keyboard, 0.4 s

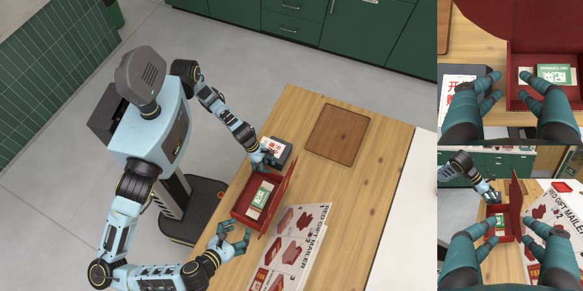R -42 983 227, 54 49 68, 80 -7 -59, 40, tips 19 -28 131, 19 28 131, -19 28 131, -19 -28 131. L 79 1181 542, 42 87 -24, -49 0 -87, 28, tips 19 22 131, 19 -22 131, -19 -21 131, -19 22 131. Base. Camera 2088, -10 87 48, 99 11 0

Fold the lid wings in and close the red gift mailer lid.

R> d41 f72 s46
